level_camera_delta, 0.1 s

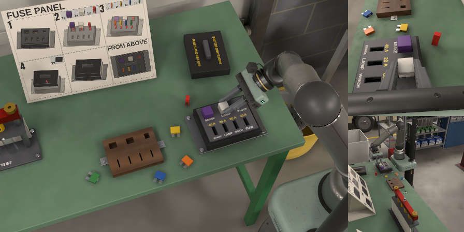R 180 1278 808, -76 59 -27, -33 1 95, 27. Camera 2161, 2 86 52, 100 -2 0

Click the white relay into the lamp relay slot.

R500498500500500500490
